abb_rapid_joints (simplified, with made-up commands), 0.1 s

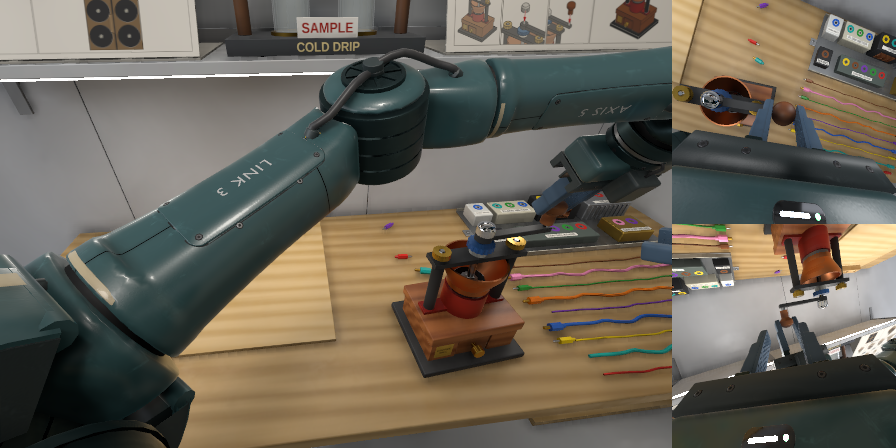R joints 82 54 -76 99 -57 38 -39, 546 -98 1025, 36 86 -37, -92 39 1, 40. L joints 105 -5 -94 51 -103 101 99, 596 14 1015, 33 34 -88, 73 -69 0, 30. Torso joints 310. Base. Head 35 35. Camera 102 50 1254, 67 46 -58, 57 -82 0
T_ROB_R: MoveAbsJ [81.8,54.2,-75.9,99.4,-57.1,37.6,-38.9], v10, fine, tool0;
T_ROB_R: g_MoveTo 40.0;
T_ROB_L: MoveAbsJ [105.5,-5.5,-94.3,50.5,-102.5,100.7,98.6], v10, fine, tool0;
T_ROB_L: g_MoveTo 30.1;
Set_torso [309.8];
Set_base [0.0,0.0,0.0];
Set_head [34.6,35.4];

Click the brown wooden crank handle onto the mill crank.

T_ROB_L: MoveAbsJ [105.0,-5.3,-94.5,51.1,-102.7,100.4,99.2], v40, fine, tool0;
T_ROB_L: g_MoveTo 0.0;
Set_base [0.0,0.1,0.0];
